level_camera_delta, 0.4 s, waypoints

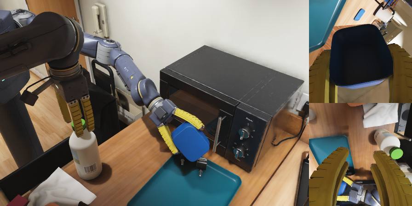R -199 457 501, 0 100 0, -62 0 78, 45. L 110 629 604, 64 32 -70, 68 -67 31, 90. Camera 1738, -1 62 79, 100 1 0

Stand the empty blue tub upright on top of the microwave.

R500500500500500500499 L511419522549509457495
